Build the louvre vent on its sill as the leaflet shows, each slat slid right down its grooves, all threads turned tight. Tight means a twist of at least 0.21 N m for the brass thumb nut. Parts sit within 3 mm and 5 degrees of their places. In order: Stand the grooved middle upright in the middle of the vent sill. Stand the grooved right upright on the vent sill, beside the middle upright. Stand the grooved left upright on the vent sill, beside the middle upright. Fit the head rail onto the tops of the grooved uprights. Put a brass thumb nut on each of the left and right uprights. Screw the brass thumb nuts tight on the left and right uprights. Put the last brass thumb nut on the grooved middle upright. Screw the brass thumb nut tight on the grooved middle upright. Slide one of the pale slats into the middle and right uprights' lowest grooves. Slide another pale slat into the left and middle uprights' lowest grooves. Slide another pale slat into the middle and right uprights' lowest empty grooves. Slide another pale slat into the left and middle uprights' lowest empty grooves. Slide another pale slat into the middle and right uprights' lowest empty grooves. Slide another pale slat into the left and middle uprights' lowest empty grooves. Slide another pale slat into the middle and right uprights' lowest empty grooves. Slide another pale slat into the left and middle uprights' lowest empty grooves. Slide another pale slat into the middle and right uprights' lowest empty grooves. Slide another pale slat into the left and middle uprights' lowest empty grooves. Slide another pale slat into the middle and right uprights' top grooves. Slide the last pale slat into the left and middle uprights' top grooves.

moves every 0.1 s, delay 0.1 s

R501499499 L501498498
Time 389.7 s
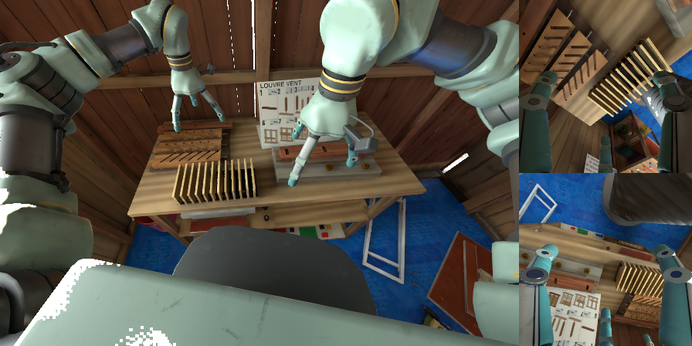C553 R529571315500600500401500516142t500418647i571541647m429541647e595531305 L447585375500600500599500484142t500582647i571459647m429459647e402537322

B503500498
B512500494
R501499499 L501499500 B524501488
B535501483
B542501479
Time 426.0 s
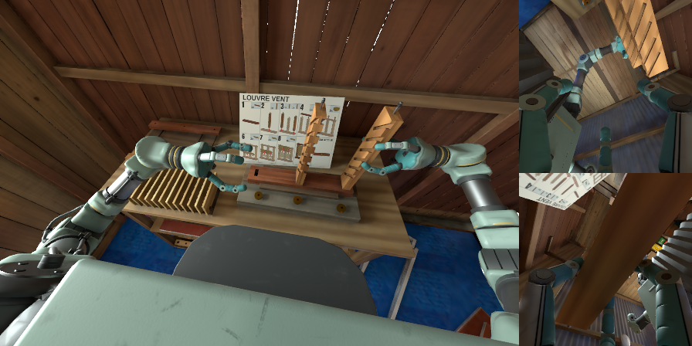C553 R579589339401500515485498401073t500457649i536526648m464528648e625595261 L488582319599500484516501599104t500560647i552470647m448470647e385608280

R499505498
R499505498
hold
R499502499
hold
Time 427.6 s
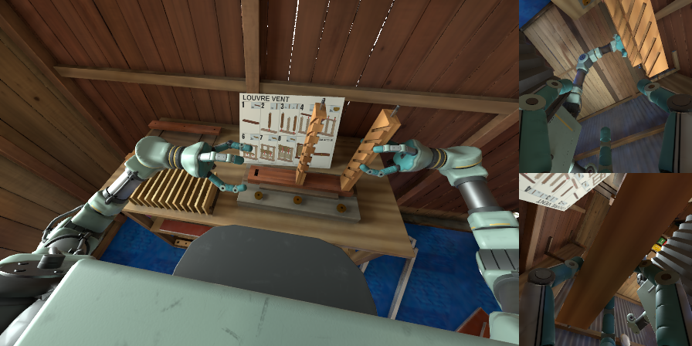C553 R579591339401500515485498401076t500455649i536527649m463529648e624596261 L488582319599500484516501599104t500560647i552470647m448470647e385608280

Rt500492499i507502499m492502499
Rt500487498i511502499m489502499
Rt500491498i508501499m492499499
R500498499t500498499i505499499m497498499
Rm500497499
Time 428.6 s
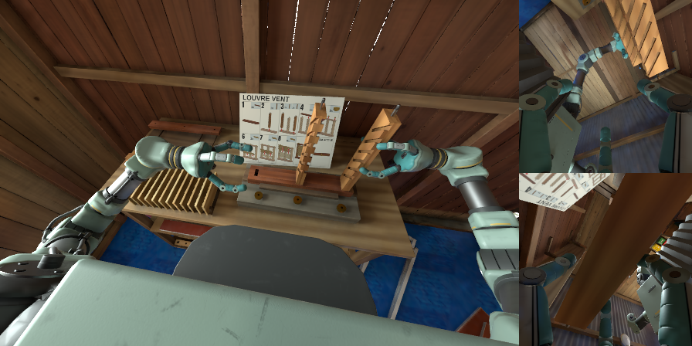C553 R581591339401500515485498401095t500444647i548528647m452528647e625596261 L488582319599500484516501599104t500560647i552470647m448470647e385608280

R535499485503500497500
R531498479510499492500
R520497475520498483500
R507496474529496476500
R499496474533494472500
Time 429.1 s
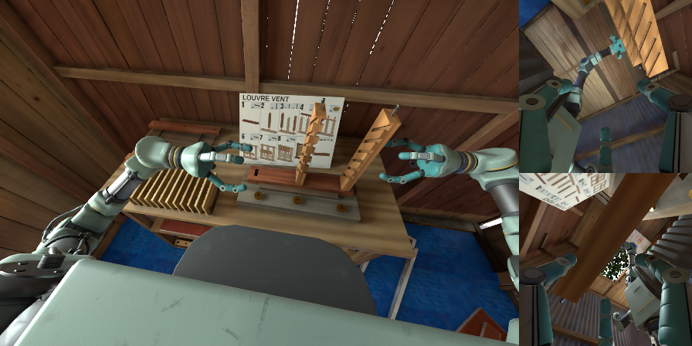C553 R593591332402511515487515402095t500444647i548528647m452528647e630589256 L488582319599500484516501599104t500560647i552470647m448470647e385608280

R495496476534491472500
R495496478533488472500
R494496480532485472500
R495497481530483472500
R494496481529480472500
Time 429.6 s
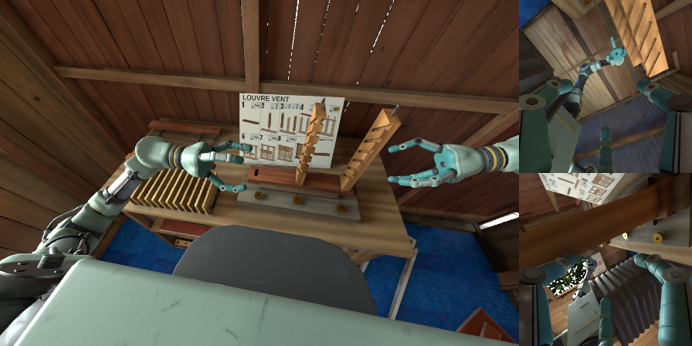C553 R592591323410541514514558420095t500444647i548528647m452528647e637580246 L488582319599500484516501599104t500560647i552470647m448470647e385608280

R494496482528478472500
R492496482527476473500
R490497483525474473500
R488497484522472474500
R487497486520470474500
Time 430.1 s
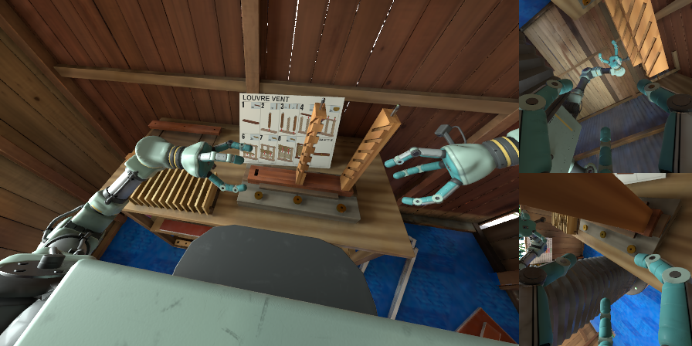C553 R589591314433573510568567468095t500445647i548528647m452528647e641571242 L488582319599500484516501599104t500560647i552470647m448470647e385608280

R485497487518469475500
R483497489516467475500
R481498490514466475500
R479498492511465475500
R477498494509464476500
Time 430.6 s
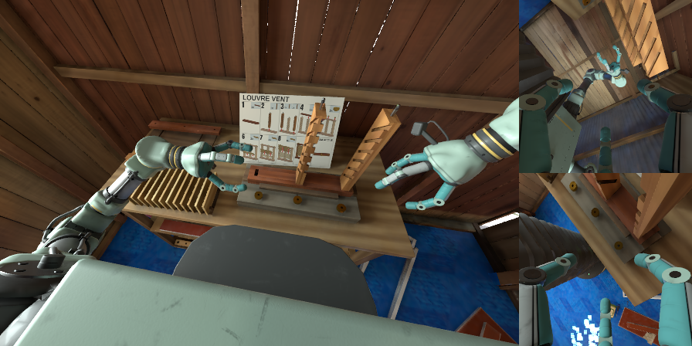C553 R584591310459591506590540518095t500445647i548528647m452528647e640565250 L488582319599500484516501599104t500560647i552470647m448470647e385608280

R475497496506463476500
R471498498504463477500
R466498501501465479500
R457499505500473484500
R446498509499485491500e457493563
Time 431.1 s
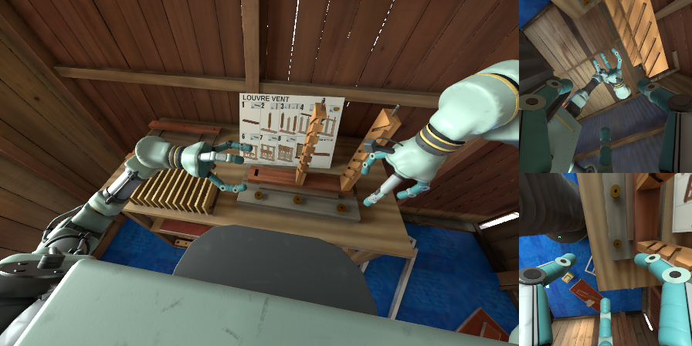C553 R574591308492600501572505569095t500445647i548528647m452528647e633556270 L488582319599500484516501599104t500560647i552470647m448470647e385608280

R438499512
R434499514
R434499515e446496550
R434498516
R434497516
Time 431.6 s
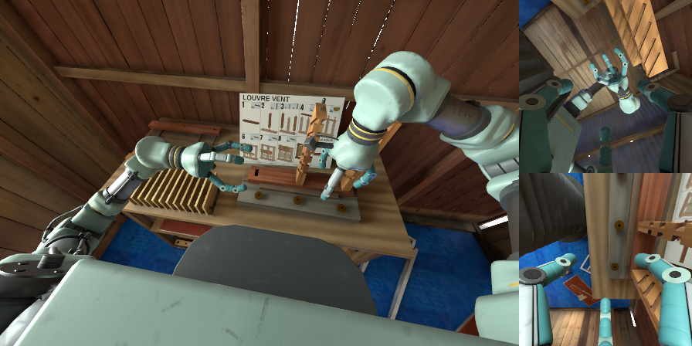C553 R545591314500600500563500578095t500445647i548528647m452528647e612553296 L488582319599500484516501599104t500560647i552470647m448470647e386608280

R435495517
R438490520e441493530
R443481524e443485524
R457469527e455476516
R476457528e472464507
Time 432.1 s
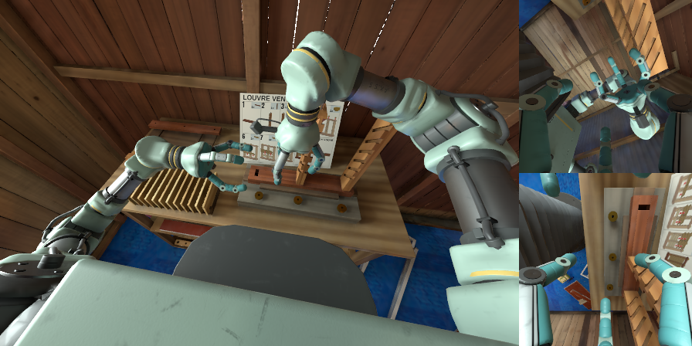C553 R517587324500600499563500578095t500445647i548528647m452528647e585549312 L488582319599500484516501599104t500560647i552470647m448470647e386608280

R493454525e485463501
R502461520e493468498
R503474512
R502487506
R501495501
